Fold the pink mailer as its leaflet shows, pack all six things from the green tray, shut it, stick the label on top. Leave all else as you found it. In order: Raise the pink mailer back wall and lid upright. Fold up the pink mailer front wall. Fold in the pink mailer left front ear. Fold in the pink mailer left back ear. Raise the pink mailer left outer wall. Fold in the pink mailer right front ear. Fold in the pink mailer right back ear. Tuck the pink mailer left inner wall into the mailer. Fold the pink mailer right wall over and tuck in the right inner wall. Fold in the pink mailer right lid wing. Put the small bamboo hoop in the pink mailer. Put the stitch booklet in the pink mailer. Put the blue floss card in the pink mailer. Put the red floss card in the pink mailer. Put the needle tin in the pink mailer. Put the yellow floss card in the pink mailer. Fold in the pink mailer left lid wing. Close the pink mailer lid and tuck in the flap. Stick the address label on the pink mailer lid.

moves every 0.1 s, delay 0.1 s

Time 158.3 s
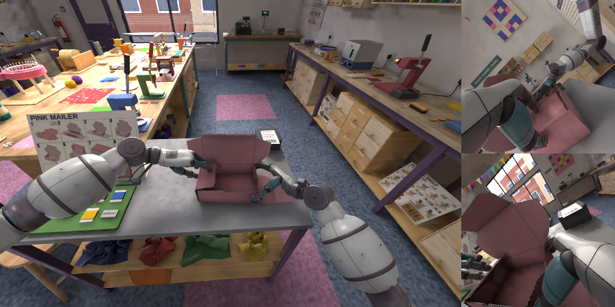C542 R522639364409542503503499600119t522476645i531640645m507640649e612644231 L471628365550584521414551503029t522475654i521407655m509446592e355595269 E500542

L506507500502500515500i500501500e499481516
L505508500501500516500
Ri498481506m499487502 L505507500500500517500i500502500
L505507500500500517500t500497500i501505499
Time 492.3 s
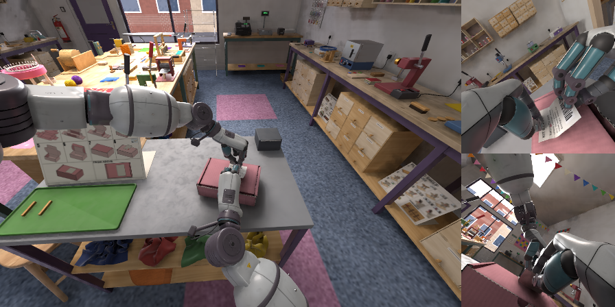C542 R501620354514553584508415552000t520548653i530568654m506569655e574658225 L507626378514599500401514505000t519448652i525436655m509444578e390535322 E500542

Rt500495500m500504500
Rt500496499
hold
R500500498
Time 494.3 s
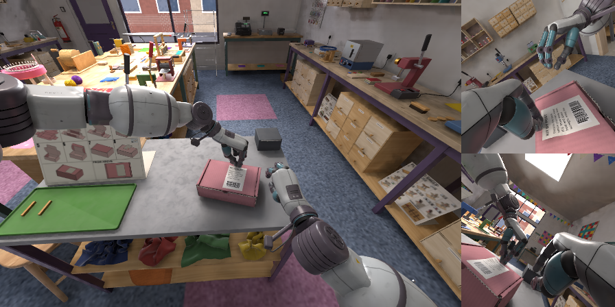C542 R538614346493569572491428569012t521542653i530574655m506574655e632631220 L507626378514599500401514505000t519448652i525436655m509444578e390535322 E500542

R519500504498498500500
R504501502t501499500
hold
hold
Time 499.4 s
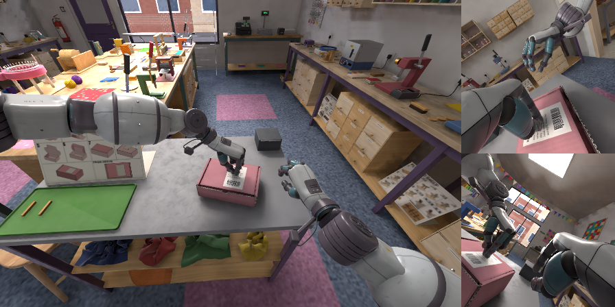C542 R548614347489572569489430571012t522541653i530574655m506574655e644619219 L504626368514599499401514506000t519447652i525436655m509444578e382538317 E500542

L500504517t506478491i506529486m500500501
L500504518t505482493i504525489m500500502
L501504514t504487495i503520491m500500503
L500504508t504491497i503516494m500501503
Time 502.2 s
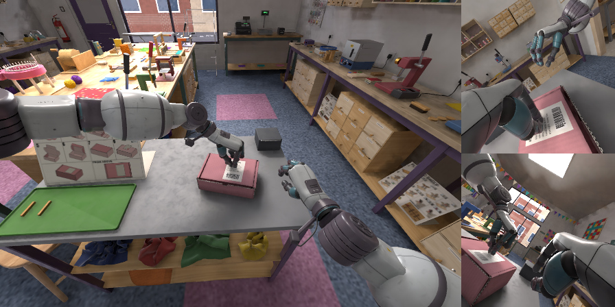C542 R548613347489572569489431571012t522541653i530574655m506574655e644618218 L502625376514599499401514506000t519452653i526438654m509446588e385540318 E500542

L498490498t503492498
Lt505478492i504521491m500500497
Lt505478491i504522490m500500496
Lt505478491i504523490m500500496
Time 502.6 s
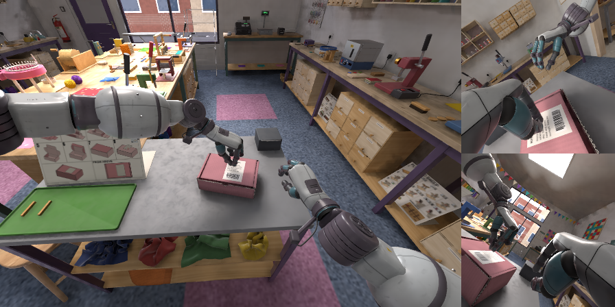C542 R548613347489572569489430571012t522541653i530574655m506574655e644618219 L502622375514599499401514505000t519449652i525437655m509446587e383539317 E500542

Lt506477491i505523490m500500497
Rt500499500i500502500m500502500 L498497499t506478491i504523490
Rt500495500i500505500m500505500 L492483499t505493497i502508497m500500501e493488495
Rt500492500i500509500m500508500 L483469498500499500500t503523502i498477502m500500506e485481489
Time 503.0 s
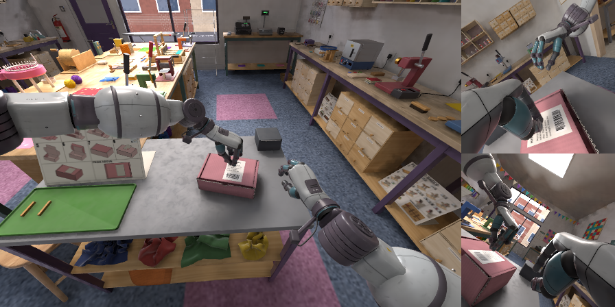C542 R548613347489572569489430571014t521541653i530575655m506575655e644618218 L501621375514599499401514506000t518449652i526437655m509446583e383539317 E500542

Rt500490500i500510500m500510500 L470466496500497500500t502541502i496463501m500500509e473482480
Rt500489500i500511500m500511500 L459474493500495499500t502537501i496459500e465487473
Rt500489500i500511500m500511500 L453481492500493499500t501524499i498474498m500500504e462489468
Rt500489500i500511500m500511500 L452482492500493499500e462491465
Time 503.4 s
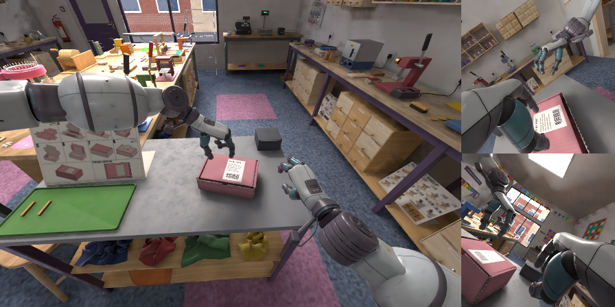C542 R548613347489572569489430571039t521529653i530588655m505588655e644618218 L488609373515599500401515500043t521486654i522399656m509446592e373532309 E500542

Rt500488500i500511500m500511500 L452483491499493499500e464493464
Rt500488500i500511500m500511500 L452485491499493499500e465495462
Rt500489500i500511500m500511500 L452483492500493499500e467495461
Rt500491500i500508500m500508500 L455484492500493499500
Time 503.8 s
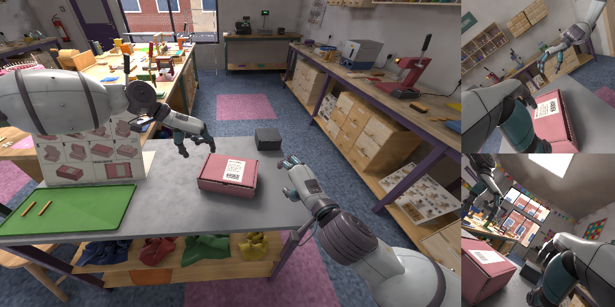C542 R548614347489572569489430571068t521514653i530602655m505602655e644619218 L468602370517599503402517490053t522493653i522392655m509446593e357529294 E500542

Rt500495500 L471491494
hold
L500501501499500501500
hold
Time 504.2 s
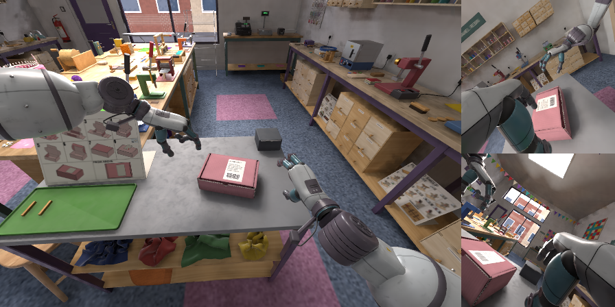C542 R548613347489572569489430571080t521508653i530608655m505608655e644618219 L458598368518598504403518485053t522493653i522392654m509446593e350529284 E500542

hold
hold
hold
R499500499
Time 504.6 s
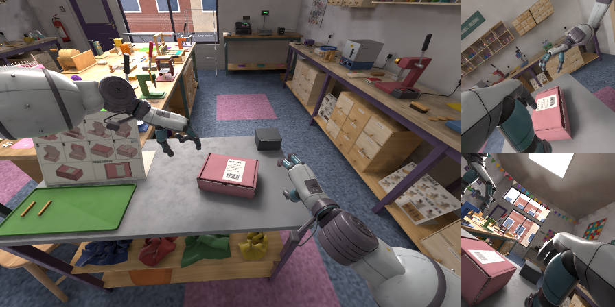C542 R548614347489572569489430571080t521508653i530608655m505608655e644619219 L458598368517599503403517485053t522493653i522392654m509446593e350528284 E500542

R499499499 L500500500
R499499499
hold
hold
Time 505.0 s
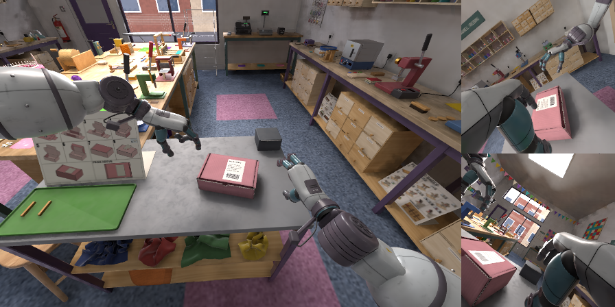C542 R547613347489572569489430571080t521508653i530608655m505608655e644619218 L458598367517599503403517485053t522493653i522392654m509446593e349528284 E500542

hold
hold
hold
hold
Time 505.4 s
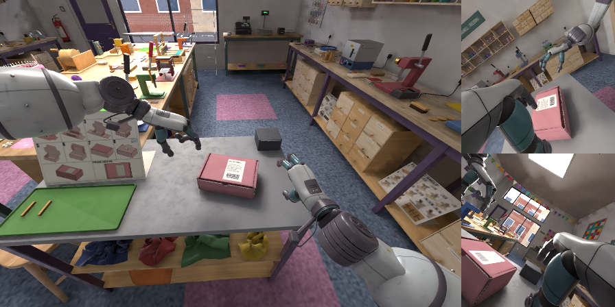C542 R547613347489572569489430571080t521508653i530608655m505608655e644619219 L458598368517599503403517485053t522493653i522392654m509446593e349528284 E500542

hold
hold
hold
hold
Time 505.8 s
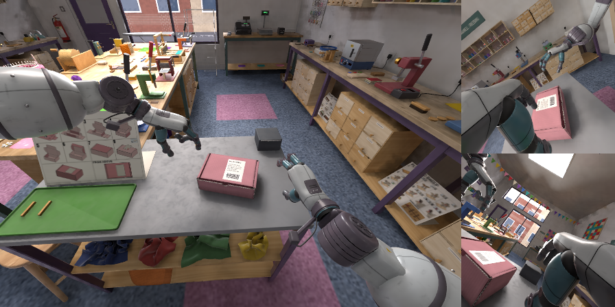C542 R547613347489572569489430571080t521508653i530608655m505608655e644619219 L458598368517599503403517485053t522493653i522392654m509446593e349528284 E500542

done
